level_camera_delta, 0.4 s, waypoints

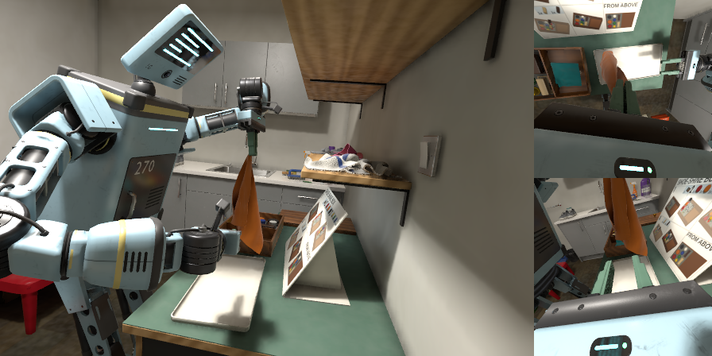R -87 264 727, 10 16 98, 99 -1 -10, 33. L -40 63 933, 11 97 -22, -41 -16 -90, 2. Base. Camera 1259, 1 15 99, 100 -9 0

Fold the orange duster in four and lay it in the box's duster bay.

R501508522501500500500 L500499499505524496503 B500500500
